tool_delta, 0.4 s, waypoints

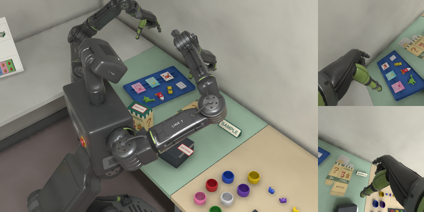R 162 1057 1309, 0 100 0, 88 0 47, 72, tips 15 -12 123, 15 105 124, 6 43 75, -10 40 67, -22 39 62. L -68 1064 1611, 0 100 0, -88 0 -47, 72, tips 15 12 123, 15 -105 124, 6 -44 75, -10 -40 66, -22 -39 59. Base. Camera 1396, -1 69 72, 100 2 0

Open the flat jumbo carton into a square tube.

R504504511501500491499t500500500i500500501m500500500r500500499l501500498 L500500500500500500499t500500500i500500501m500500500r500500500l500500501 B500500500
